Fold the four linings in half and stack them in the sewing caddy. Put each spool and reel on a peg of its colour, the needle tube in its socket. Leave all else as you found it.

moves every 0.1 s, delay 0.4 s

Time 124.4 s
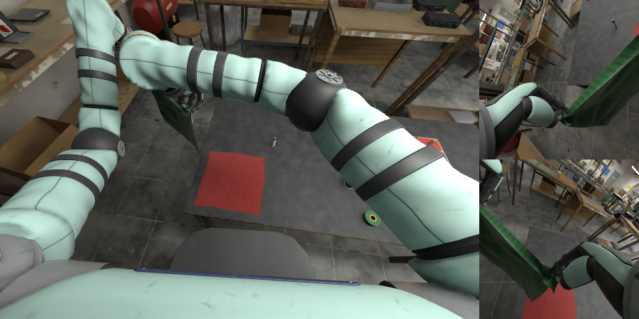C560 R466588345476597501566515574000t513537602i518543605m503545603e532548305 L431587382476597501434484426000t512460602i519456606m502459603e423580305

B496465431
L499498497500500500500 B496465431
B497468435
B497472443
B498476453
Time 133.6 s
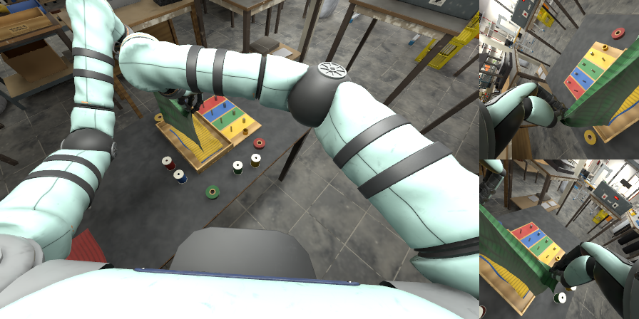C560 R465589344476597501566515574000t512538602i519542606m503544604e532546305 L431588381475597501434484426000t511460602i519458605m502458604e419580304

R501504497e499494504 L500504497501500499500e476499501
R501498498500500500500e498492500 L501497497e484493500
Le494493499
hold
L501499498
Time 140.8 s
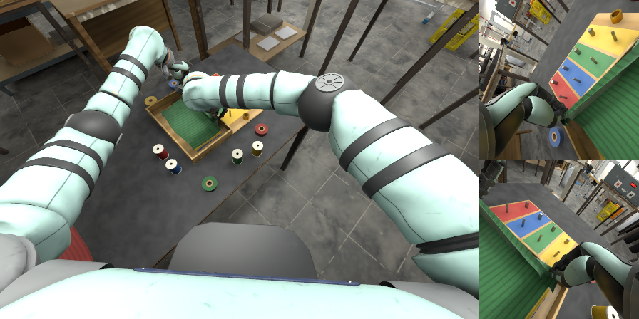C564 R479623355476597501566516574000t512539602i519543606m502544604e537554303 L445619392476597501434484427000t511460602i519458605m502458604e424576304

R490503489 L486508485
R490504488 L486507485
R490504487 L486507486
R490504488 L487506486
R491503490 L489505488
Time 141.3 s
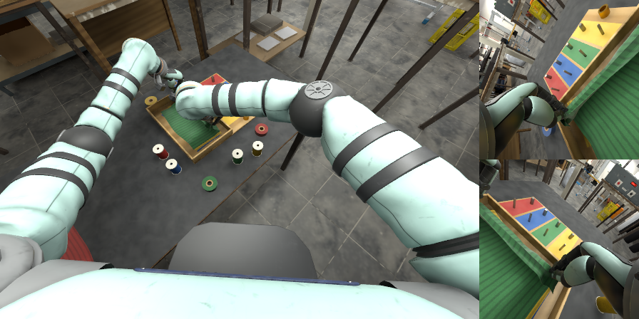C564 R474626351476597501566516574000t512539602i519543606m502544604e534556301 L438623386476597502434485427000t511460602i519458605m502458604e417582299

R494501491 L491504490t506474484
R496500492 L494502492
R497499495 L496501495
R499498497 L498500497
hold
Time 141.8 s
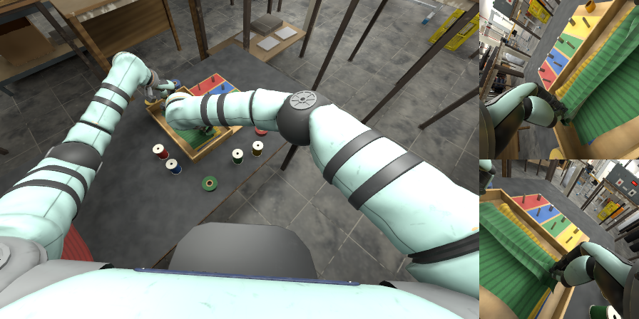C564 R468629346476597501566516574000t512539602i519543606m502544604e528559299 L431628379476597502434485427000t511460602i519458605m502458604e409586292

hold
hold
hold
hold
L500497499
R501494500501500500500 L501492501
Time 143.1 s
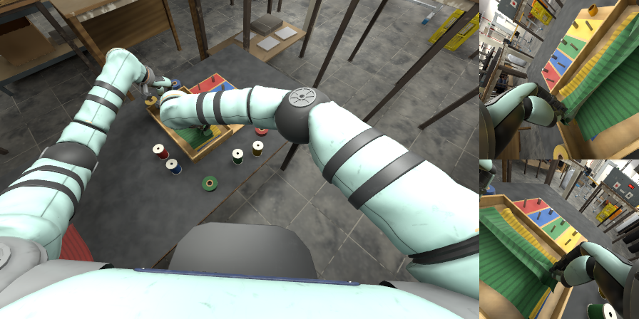C564 R468624346477597503566513574000t512539602i519543606m502544604e528557299 L431623380478597503433487426000t511459602i519458605m502458604e408585292

R515495512503500497500 L518492514503500497500
R516500511503500497500 L517497513503500497500
R514503510503500497500 L515501512503500498500
R512506508502500497500 L512505510503500498500
R509508506502500498500 L509507507
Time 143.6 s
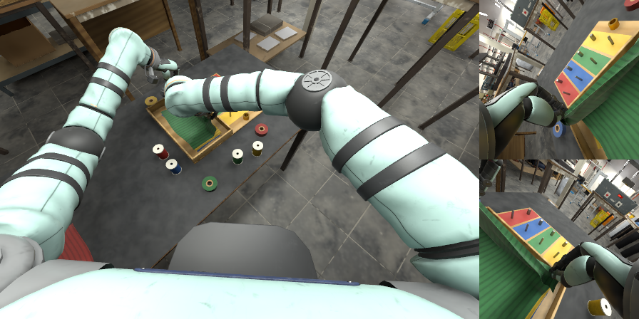C564 R475618353483598508567505574000t512539602i519542606m502544604e531551301 L440613388483598508433495426000t511459602i519458605m502458604e414580298

R507509504 L507508504502500499500
R504508501501500499500 L505507502502500499500
R502507499 L503506500
R501503498 L501503499
R501500498
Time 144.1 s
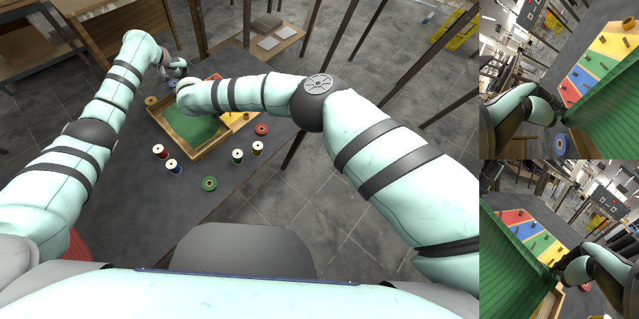C564 R481621358487598512567499574000t512538603i519542606m502544604e533553302 L447616395487599512433500426000t511459602i519458605m502458604e421578302

hold
hold
hold
hold
hold
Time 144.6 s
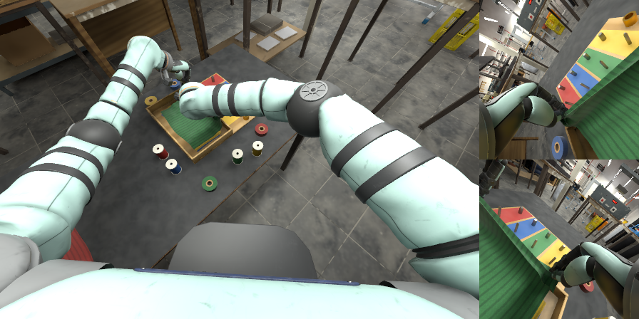C564 R482624359488598513567498574000t512538603i519542606m502544604e533556301 L447619395488598513433501426000t511459602i519458605m502458604e423579302

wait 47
R501501498 L500501498
R500504497 L500504498
R499505496499500501500e499511497 L499506497499500501500
R499505496e500512497 L497507495
R497505494499500502500e498509497 L494508493499500502500
R494504492499500502500 L492508491499500502500m502509495
R493503491498500502500 L490507488499500502500
R492503489 L489506487498500502500
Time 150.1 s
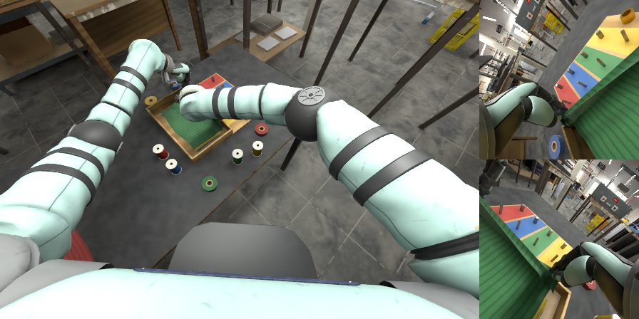C564 R481627358487598512567500574000t512538603i519542606m502544604e532558300 L447622395487599512433500426000t511459602i519458605m502458604e423580302

R491502488499500502500 L488506486
R491501489499500502500 L486506485498500501500
R491501489498500502500 L487505486498500502500
R491502489 L487504486
R492501490499500501500 L489503487499500502500
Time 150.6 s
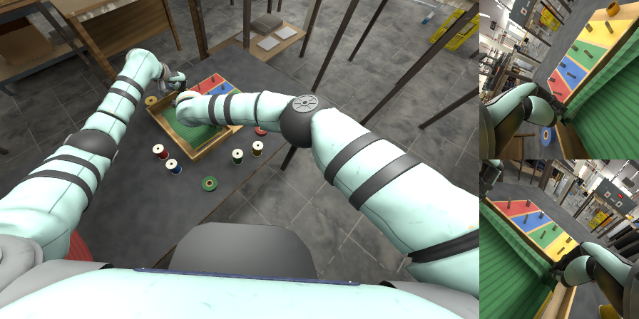C564 R476630354484598509567504574000t512539602i519542606m502544604e530561299 L441627390484598509433496426000t511459602i519458605m501458604e419583299

R494500491498500502500 L491501490498500502500
R496500493 L494500493
R498499496 L496499495
hold
R501498498 L500498498
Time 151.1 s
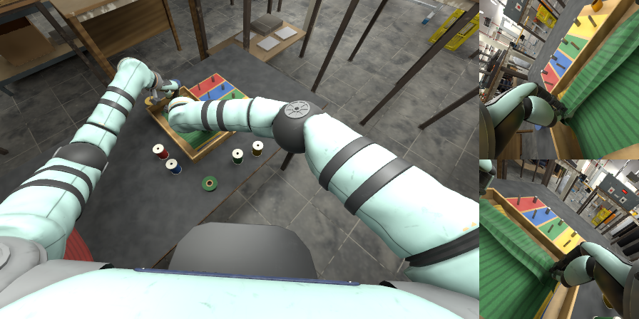C564 R471631349482598507567508574000t512539602i519542606m502544604e527562297 L434631383481598507433492426000t511459602i519458605m501458604e412587293

hold
hold
L501498499
hold
hold
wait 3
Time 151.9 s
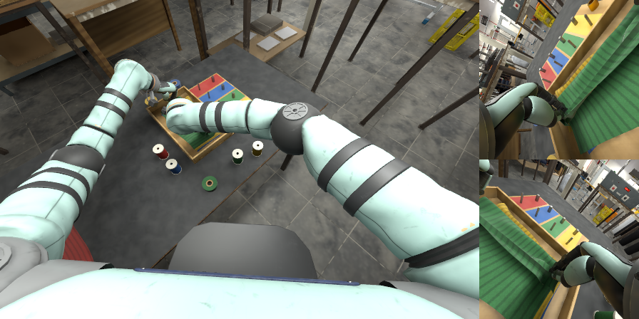C564 R470632348481598506567509574000t512539602i519542606m502544604e527563297 L432631381481598506433491426000t511459602i519458605m501458604e411588292

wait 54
R500500497 L499500497500500501500
R498501495499500501500 L497502496499500502500
R496502494498500502500 L495503494
R495503493498500502500 L495503493499500502500
R495503492499500502500 L494503493498500502500
R496502492499500502500 L494503493498500502500
R496501493 L496502494
R497501494499500502500 L497500495499500501500
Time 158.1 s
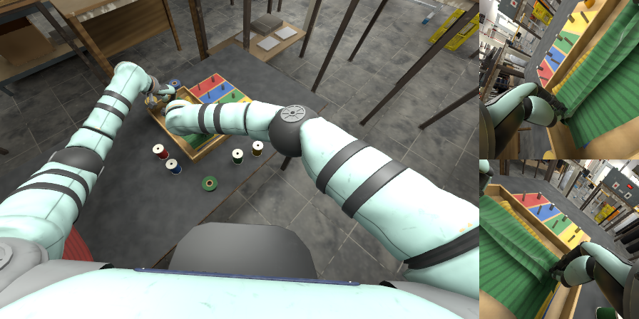C564 R468633347479598504567511574000t512539602i519542606m502544604e526564296 L431633380479598504433489426000t511459602i519458605m501458604e410588291

L498499497499500501500
R501498498499500500500
hold
hold
hold
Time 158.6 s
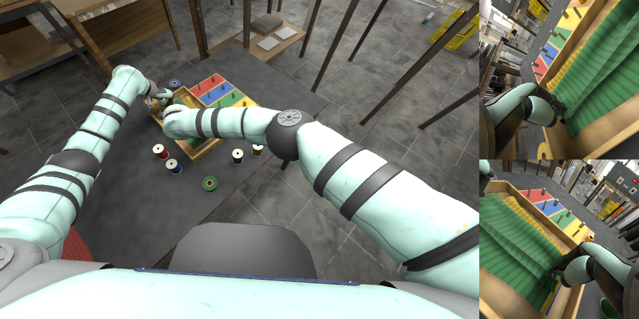C564 R465635343475597502566515573000t512539602i519542606m502544604e525565295 L428635377476597502434485427000t511459602i519458605m501458604e408589289

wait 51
R503495501501500500500 L503493500
R506490503502500499500 L505487502501500499500
R509485505502500498500 L508480506502500498500
R510481506 L511475509
R511475507 L513468511501500500500
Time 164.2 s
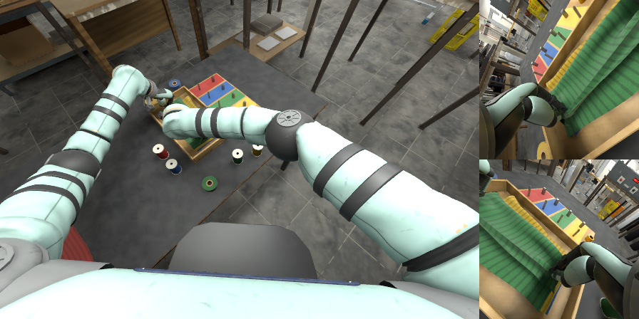C564 R465635343476597501566516573000t512539602i519542606m502544604e524565295 L428635377476597501434485427000t511459602i519458605m501458604e408589289

R511469507 L514463511
R507465504e508478508 L511460508
R502463500 L506459504
R497461494 L500458498
R492461489499500501500 L495459493499500501500
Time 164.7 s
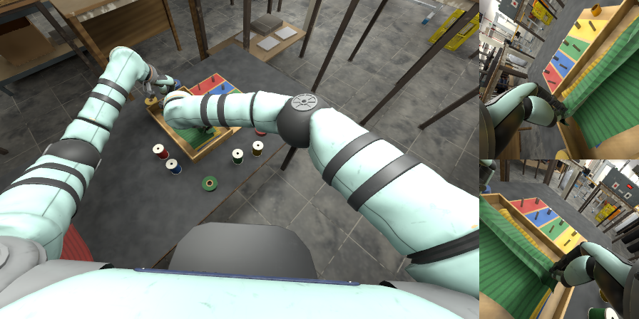C564 R470625347478597504567513574000t512539602i519542606m502544604e529560299 L433622382478597503434487426000t511459602i519458605m501458604e410585293

R489461487498500502500 L491459490498500502500
R488461487 L488459488498500502500
R489460487 L488458487
R491459488499500500500 L490459488
R494461492 L493461491500500499500
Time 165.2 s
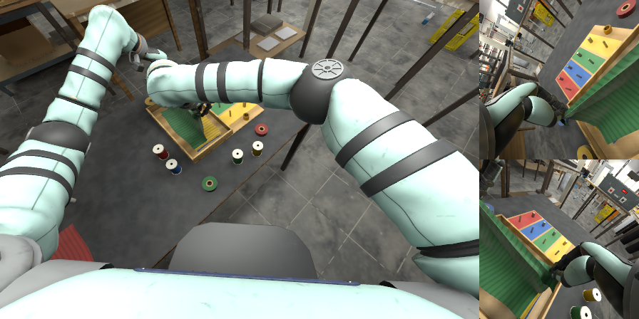C564 R468605346476597503566514573000t512539602i519542606m502544604e532548302 L434601382477597503434486426000t511459602i519458605m501458604e409576298

R498465495501500499500 L496463495501500499500
R501467498502500498500 L500467498501500499500
R503471500501499498500 L502471500501500498500e505488507
R507483500 L504482499501499499500
R511494501500498499500 L507493498501497499500
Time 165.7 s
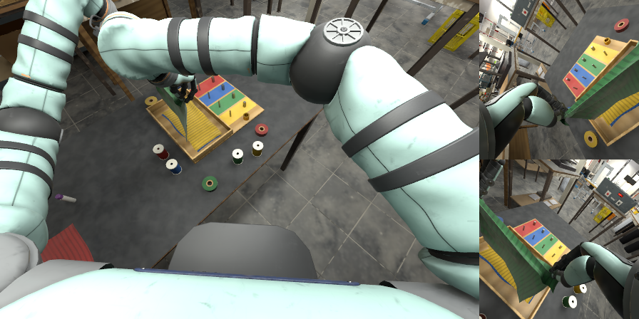C564 R462584341476597502566515573000t512539602i519542606m502544604e529535301 L428579377477597502434486426000t511459602i519458605m501458604e402566299

R516498502501495498500 L510498497501496499500
R521498503501494498500 L513499495500495498500
R526498504500493498500 L516498494500493498500
R530498505500492497500 L519498493501491498500
R534498507500491496500 L522498492501490497500
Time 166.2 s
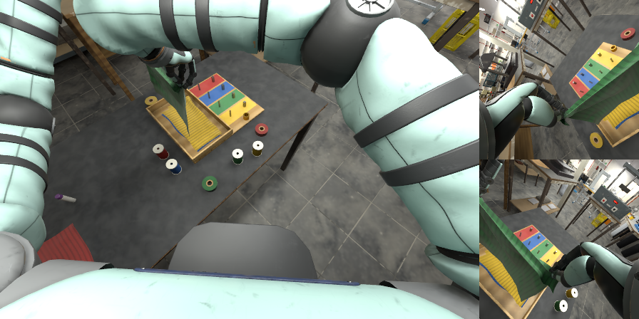C564 R465575341479598503564512576000t512539602i519542606m502544604e531528300 L430570377479598503436489424000t511459602i519458605m501458604e403560300

R537499508500489496500 L524499492501490496500
R537499508500489496500 L525499491501489496500
R537499509500489496500 L526498490500489496500
R536498509500489496500 L526498491500489496500
R536498509500489496500 L527498491501489496500
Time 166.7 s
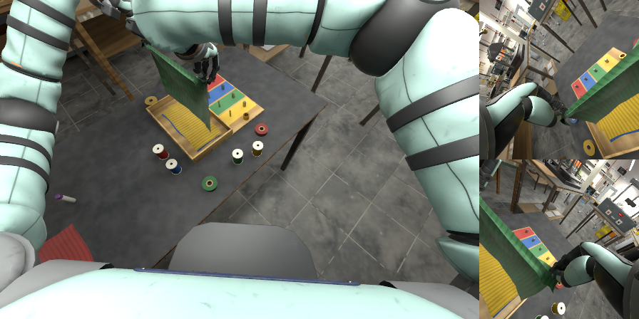C564 R481575345484599501552508585000t512539602i519542606m502544604e547528305 L440570374483599501448492415000t511459602i519458605m501458604e403562300

R536498510501489496500 L528499490501489496500e512503506
R535498510501489497500 L528499489501488497500t506474483
R535499510500490496500 L528498489501489497500
R534499510500490496500 L528498489501489496500
R531499509501490497500 L526499490500490496500
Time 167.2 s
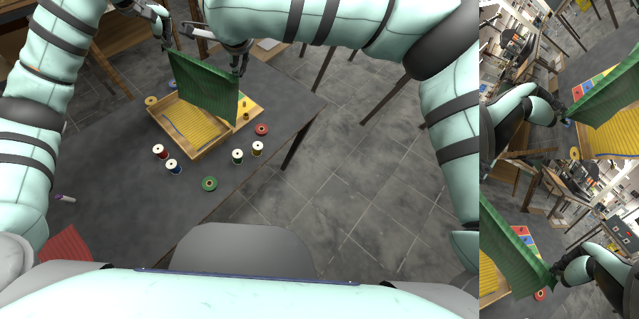C564 R501574351490600499533504594000t512539602i519542606m502544604e567532306 L454569369490600500466497406000t511459602i519458605m501458604e405562302

R527499508501491497500e523513493 L524499491500491497500
R523498506500492497500 L520498492501492497500
R519498505500494498500 L516498493501493498500
R513498504501496498500 L512499494500495499500
R509499503501497498500 L509499496500497499500
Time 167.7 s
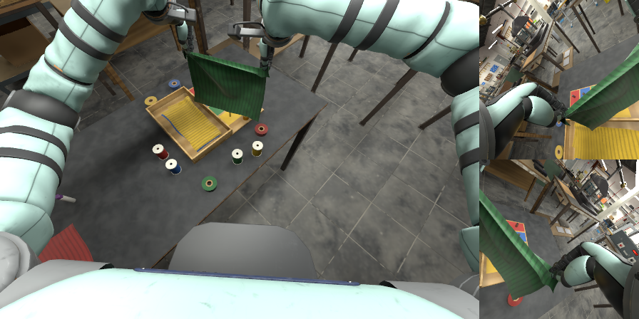C564 R518575357497600500514501599000t512539602i519542605m502544604e584537303 L469570364497600499485499401000t511459602i519458605m502458604e411561305

R505499501500498499500 L504499497500498499500
hold
hold
L499499499
hold
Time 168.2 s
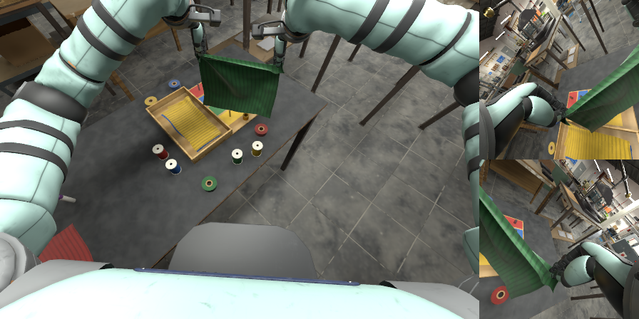C564 R526575359500600500505500600000t512539602i519542605m502544604e591540301 L476569362499600500495500400000t511459602i519458606m502458604e416559308

hold
hold
hold
hold
B500501506
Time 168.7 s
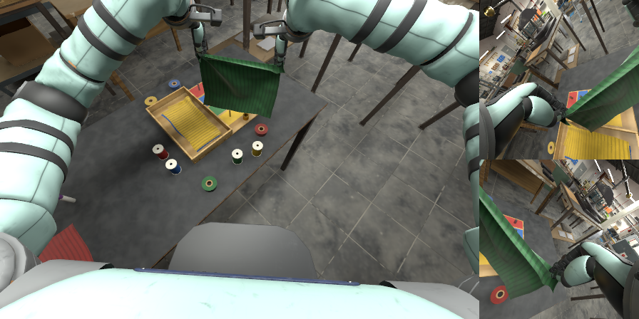C564 R527575360500600500504500600000t512539602i519542605m502544604e591540300 L477569362500600500495500400000t511459602i519458606m502458604e416559308

B498502517
B496504529
B495506540
B494508550
R498498498500500500500 B493509558
B491510565
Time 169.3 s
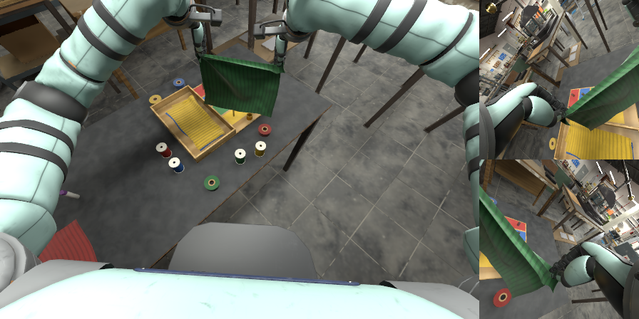C564 R526575359500600500504500600000t512539602i519542605m502544604e592540299 L476570362499600500496500400000t511459602i519458606m502458604e417559308

B490511571
B490511575
B491511576
Ri496475486 B491511575
B490511573
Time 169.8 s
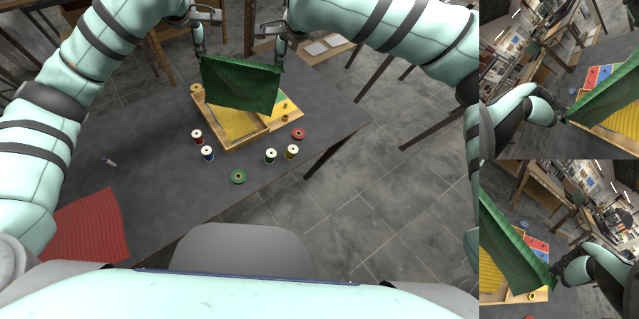C564 R527575359500600500504500600000t512539602i519542605m502544604e594540298 L476570362500600500496500400000t511459602i519458606m502458604e419559310

Rt506527483 B491510568
Rt506528483i496475485m502489494 B492509561
B493508554
B494507545
B496505534
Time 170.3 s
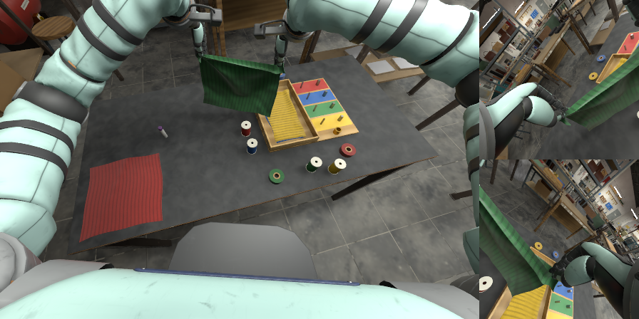C564 R527575359500600500504500600000t511539602i519542605m502545605e594540298 L477570362500600500495500400000t511459602i519457606m502459604e419559310

B498503521
B499502510
hold
hold
hold
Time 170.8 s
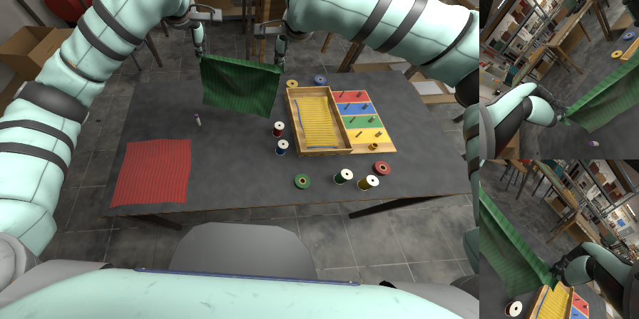C564 R527574360500600500504500600000t511540602i518541605m501545605e593540300 L477569362500600500495500400000t511459602i519457606m502459604e418559309

hold
hold
L500498499
hold
hold
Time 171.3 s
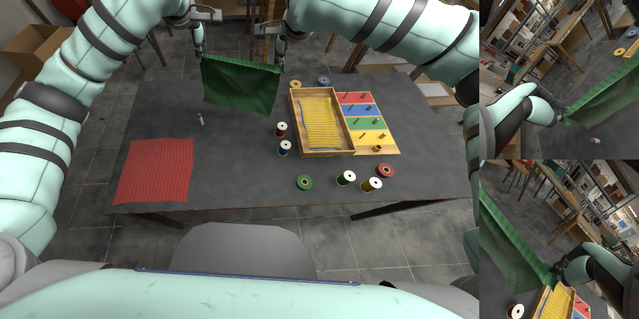C564 R527575359500600500504500600000t511540602i518541605m501545605e591540300 L477569362500600500495500400000t511459602i519457606m502459604e416559308

hold
L499499498
R498500499 L497501499
R493503502500499500500 L493504500500499500500
R490508505 L490509501
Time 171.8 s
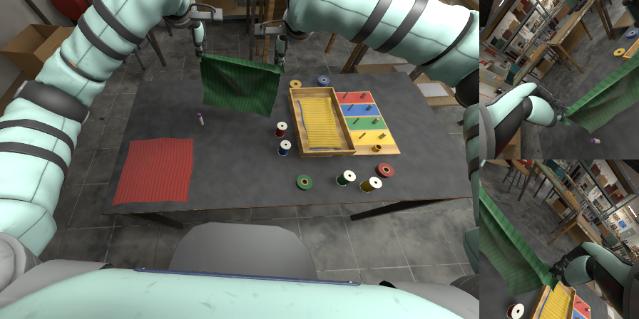C564 R527575359500600500504500600000t511540602i518541605m501545605e591540300 L477569362500600500495500400000t511459602i519457606m502459604e416559308

R493516504 L492517502500499500500
R498522501 L497522501
R500526500 L500525500
R500526500 L500526499
R500523498 L500524498
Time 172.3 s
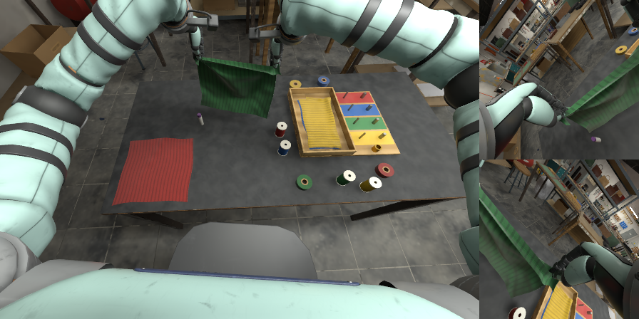C564 R524578361500600500503500600000t511540602i518541605m501545605e589541302 L474573363500600500496500400000t511459602i519457606m502459604e415561307

R500519495 L499520496
R499515492 L499516492
R499512488 L499513487
R499511483 L499511482
R499512478 L499511478
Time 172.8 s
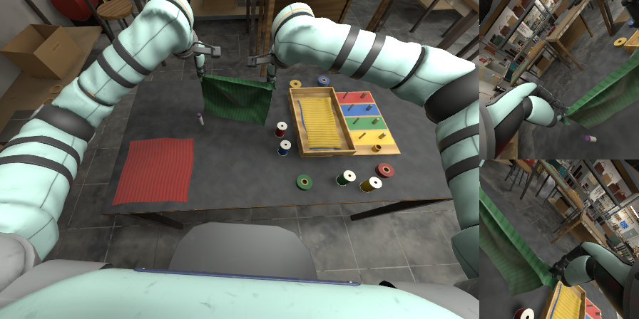C564 R524591361500600500503500600000t511540602i518541605m501545605e589549301 L474586363500600500497500400000t511459602i519457606m502459604e414569304

R500514474 L499514475
R499517472 L499518472e492517487
R499521470 L498522469
R499524467 L498525467
R499527466 L498529465
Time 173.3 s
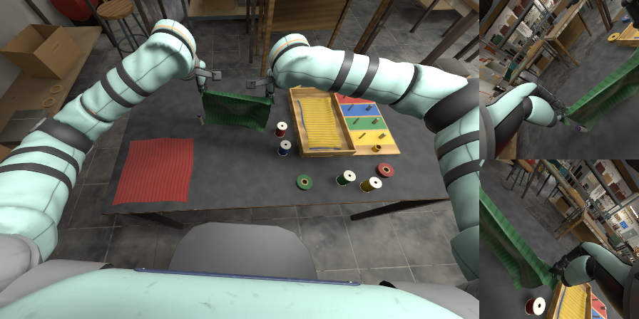C564 R524599353500600500503500600000t511540602i518541605m501545605e592554300 L474594355500600500497500400000t511459602i519457606m502459604e410574300

R499531465 L499532463
R499532465 L499534462
R499531465 L499535462
R499530466 L499534462
R499529467 L499533463
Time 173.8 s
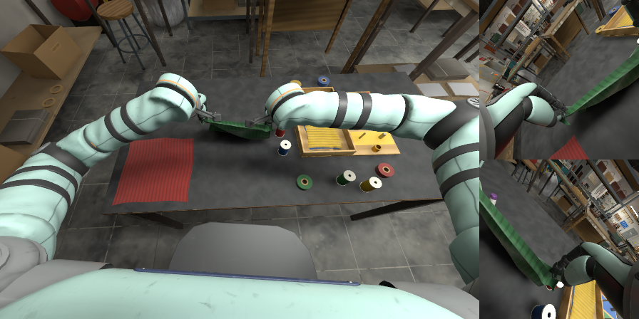C564 R523612336500600500503500600000t511540602i518541605m501545605e595561296 L473608338500600501497501400000t511459602i519457606m502459604e405584292

R499525469 L499530464
R499521472e498517492 L499526466
R499517476e498513494 L499522471
R499513481 L499518476
R499509486 L499514482
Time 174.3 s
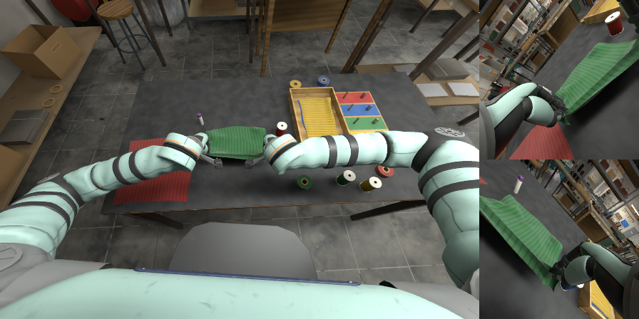C564 R523629319500600500503500600000t511540602i518541605m501545605e596574291 L473626318500600500497500400000t511459602i519457606m502459604e401595278

R499504491 L499509488
R500501495 L500504493
hold
hold
R499499499
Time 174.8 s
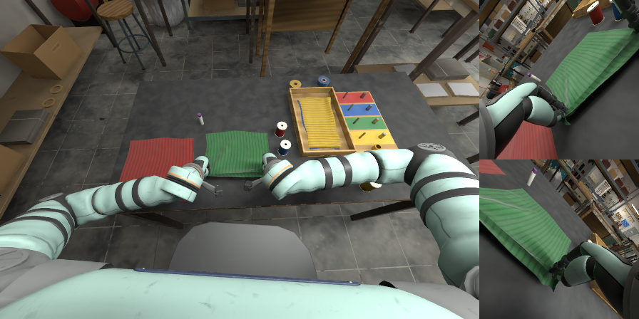C564 R522637309500600500503500600000t511540602i518541605m501545605e596582287 L472636307500600500497500400000t511459602i519457606m502459604e399601268

Lt506474484
Rt505520488i497482490m503494496 L499500498t505481489i497519490m502503497
R500500499t503497500i499504500m502508500 L499501498t502504500i499497500m501489501
R500501499t502472503i501526502m501519501 L500501499t501528504i499480501m500475502
Rt503466503i500527501m501524500 Lt502534503i500473500m500477501
Rt502469501i499521499m501519500 Lt502531501i499478499m502481500
R500499499t501486499i499511498 L500499499t501515499i499487498
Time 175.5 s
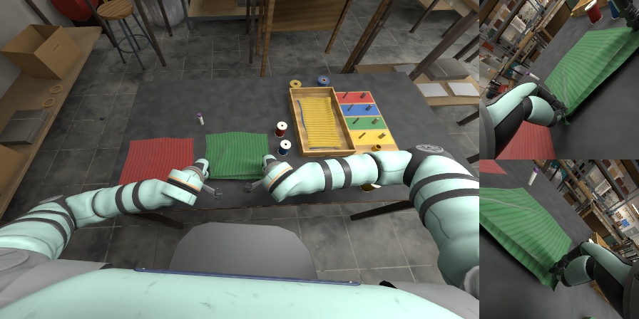C564 R522638308500600500503500600000t511540602i518542605m502546605e595583287 L472638305500600500497500400000t511459602i519456606m502457604e398601266

Lt500505499m501495500
Li500498500
hold
R500498500t499500500 L500498499
R500496500 L500496499
